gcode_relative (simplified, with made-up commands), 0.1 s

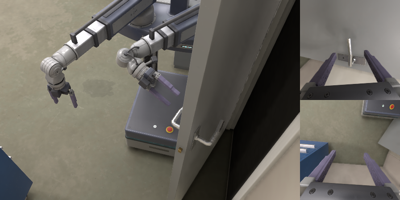R 531 -385 884, 0 0 -100, 0 100 0, 80. L 502 75 1041, 35 87 -34, 4 35 94, 80. Camera 1156 152 1974, -55 -14 -82, -24 97 0

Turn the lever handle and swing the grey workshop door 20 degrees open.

T2 G91 G1 X-1.3 Y-4.0 Z1.3 A0.6 B-0.2 C0.3 S80.0
